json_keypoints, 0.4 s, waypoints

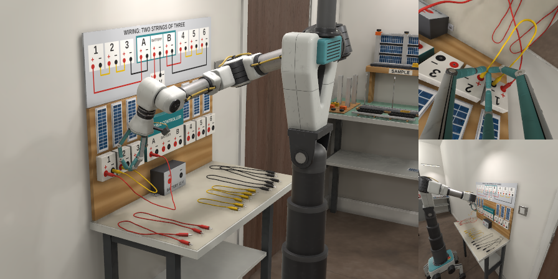R 617 81 974, 35 0 -94, 0 100 0, 5, tips 0 -12 199, 6 4 198, -7 5 199. Base. Camera -625 1631 1631, 49 -83 -27, -86 -51 0
{"arm": {"points": [575.2, 81.2, 1086.2, 617.0, 68.7, 973.7, 616.9, 94.1, 973.7], "thumb": [0.0, -11.8, 199.0], "index": [5.9, 3.7, 198.4], "middle": [-6.9, 4.9, 198.8]}, "base": [0.0, 0.0, 0.000]}

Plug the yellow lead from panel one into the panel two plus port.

{"arm": {"points": [528.8, 79.5, 1053.1, 615.2, 63.5, 969.9, 615.2, 94.8, 969.8], "thumb": [0.0, -11.8, 199.5], "index": [10.7, 6.1, 198.8], "middle": [-9.7, 6.0, 199.2]}, "base": [0.2, 0.0, 0.000]}
